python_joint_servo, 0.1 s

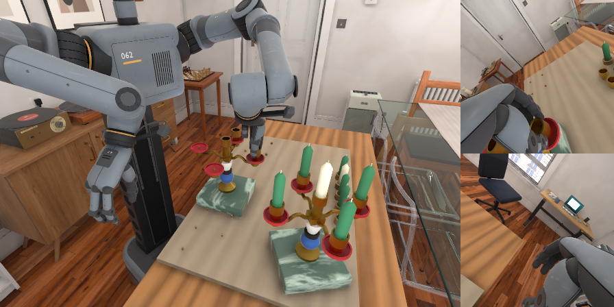R joints 108 87 -118 129 -112 86 -49, 417 -302 179, 0 0 -100, 37 -93 0, 49, tips 16 14 123, 27 80 125, 6 80 124, -13 40 67. L joints 105 26 -109 62 -63 106 -10, 526 42 214, 1 -1 -100, 54 -84 1, 20, tips 15 -28 123, 25 -65 124, 6 -64 123, -14 -43 56. Torso joints 741. Base. Camera 869 -441 567, -57 63 -53, 75 67 -1
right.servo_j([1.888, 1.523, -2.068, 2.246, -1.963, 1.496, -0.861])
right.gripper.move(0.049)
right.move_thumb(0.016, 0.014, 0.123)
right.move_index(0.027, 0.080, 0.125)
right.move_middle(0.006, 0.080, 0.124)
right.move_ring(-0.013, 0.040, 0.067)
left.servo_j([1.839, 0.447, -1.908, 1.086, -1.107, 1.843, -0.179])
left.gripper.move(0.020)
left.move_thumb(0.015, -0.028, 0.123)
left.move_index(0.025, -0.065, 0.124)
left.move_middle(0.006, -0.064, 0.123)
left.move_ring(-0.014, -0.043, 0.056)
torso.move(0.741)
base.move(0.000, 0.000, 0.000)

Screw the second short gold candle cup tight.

right.servo_j([1.888, 1.515, -2.066, 2.243, -1.960, 1.498, -0.858])
right.move_thumb(0.017, 0.014, 0.123)
right.move_middle(0.006, 0.079, 0.125)
left.servo_j([1.909, 0.497, -1.909, 1.283, -1.308, 1.740, -0.466])
left.gripper.move(0.005)
left.move_thumb(0.021, -0.056, 0.114)
left.move_index(0.024, -0.051, 0.120)
left.move_middle(0.006, -0.054, 0.119)
left.move_ring(-0.013, -0.043, 0.056)
